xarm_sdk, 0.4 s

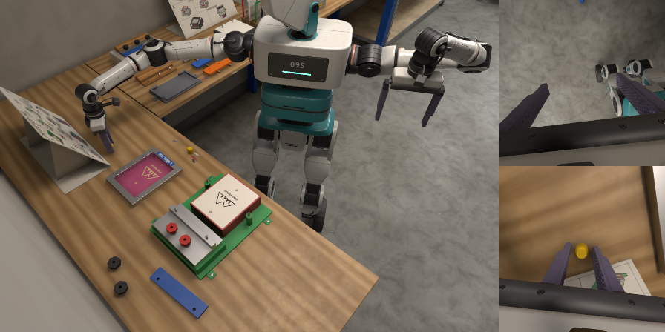R 356 -709 20, 0 0 -100, 86 51 0, 40. L 279 349 289, 0 0 -100, 0 -100 0, 128. Base. Camera 1199 97 1026, -64 -17 -75, -23 97 -2
right.set_servo_cartesian([355.9, -708.7, 19.5, 180.0, 0.1, 120.5])
right.set_gripper_position(263)
left.set_servo_cartesian([279.3, 349.5, 289.1, 180.0, 0.0, 0.0])
left.set_gripper_position(850)
base.move(0.0, 0.0, 0.0)

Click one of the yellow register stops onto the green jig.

right.set_servo_cartesian([355.9, -708.7, 19.4, 180.0, 0.1, 120.5])
right.set_gripper_position(0)
